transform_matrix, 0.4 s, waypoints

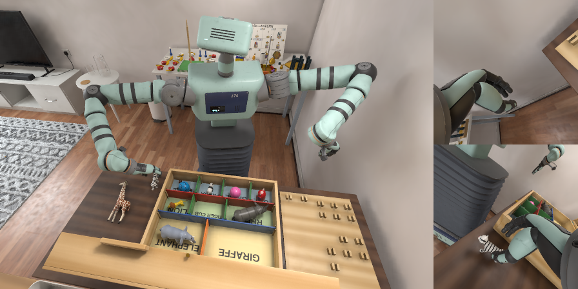R 327 -351 80, -25 2 -97, 6 100 0, 43, tips 13 11 104, 20 67 105, 6 67 105. L 333 404 160, -25 -3 -97, 13 -99 0, 15, tips 13 -25 104, 20 -53 105, 5 -53 105. Base. Camera 881 -86 818, -70 4 -71, 6 100 -1
right matrix: -0.967 0.058 -0.247 0.327 0.056 0.998 0.016 -0.351 0.247 0.002 -0.969 0.080; gripper: 0.043; thumb: 0.013 0.011 0.104; index: 0.020 0.067 0.105; middle: 0.006 0.067 0.105
left matrix: 0.958 0.129 -0.254 0.333 0.125 -0.992 -0.031 0.404 -0.256 -0.002 -0.967 0.160; gripper: 0.015; thumb: 0.013 -0.025 0.104; index: 0.020 -0.053 0.105; middle: 0.005 -0.053 0.105
base: 0.000 0.000 0.000

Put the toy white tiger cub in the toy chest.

right matrix: -0.969 0.066 -0.236 0.326 0.065 0.998 0.015 -0.352 0.237 -0.001 -0.972 0.038; gripper: 0.033; thumb: 0.013 0.017 0.104; index: 0.020 0.062 0.105; middle: 0.006 0.061 0.105
left matrix: 0.958 0.129 -0.255 0.333 0.125 -0.992 -0.031 0.404 -0.256 -0.002 -0.967 0.160; thumb: 0.013 -0.026 0.104; index: 0.020 -0.054 0.106; middle: 0.005 -0.054 0.105
